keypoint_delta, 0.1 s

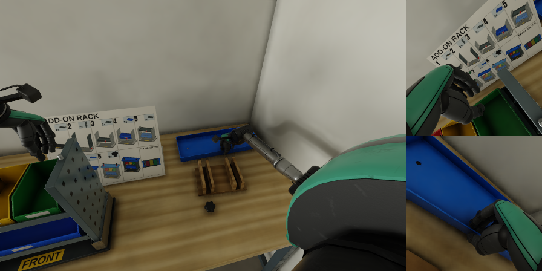R 117 616 630, 0 100 -1, -24 1 97, 0, tips 16 42 122, 23 53 124, 5 55 124, -13 55 121, -27 55 109. L -415 339 339, 5 98 -21, 21 -21 -96, 22, tips 15 -28 125, 22 -65 125, 4 -65 125, -13 -65 121, -28 -67 109. Base. Head -34 38. Camera 634, 1 63 78, 100 -1 0

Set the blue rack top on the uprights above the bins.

R499476504500499501500499501t505533480i496482491m500492496r501495498l501498499 L500500500499501504501499495t500500500i500500500m500500500r500500500l500501500 B500500500
